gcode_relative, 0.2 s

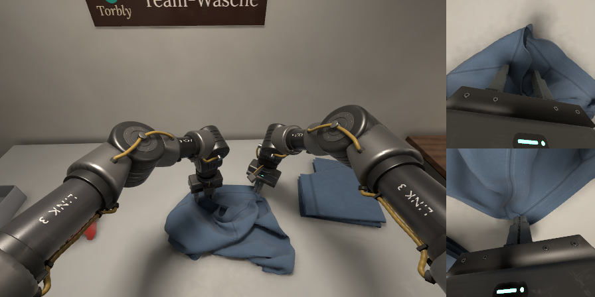R 644 -133 30, -1 13 -99, 50 86 11, 2. L 607 71 33, 3 11 -99, 35 -93 -9, 49. Base. Head 0 42. Camera 134 0 705, 74 0 -67, 0 -100 0

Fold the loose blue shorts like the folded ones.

T1 G91 G1 X0.0 Y0.0 Z0.0 A0.0 B0.0 C0.0 S0.0
T2 G91 G1 X0.0 Y0.0 Z0.0 A0.0 B0.0 C0.0 S42.0
